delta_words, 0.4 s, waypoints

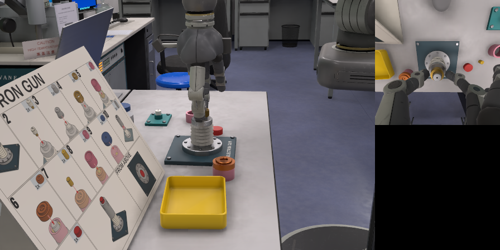R 23 319 982, 0 100 0, 18 0 98, 38, tips 0 -32 176, 30 125 157, 0 30 178, -30 125 157. Camera 427, -1 34 94, 100 2 0

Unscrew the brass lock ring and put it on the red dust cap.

R left 1 ccw 1 close 8t500504500i500500500m500495500r500500500
